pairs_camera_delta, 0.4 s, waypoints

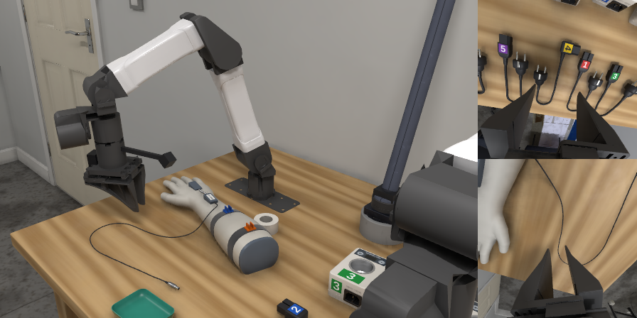R -210 93 1002, 4 91 41, -24 41 -88, 28. L 214 247 511, 6 90 42, 70 26 -66, 75. Camera 543, -1 -92 -40

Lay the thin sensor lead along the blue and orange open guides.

R: position x=-3 y=+19 z=+14 rotation rx=+0.5 ry=+15.7 rz=+7.5
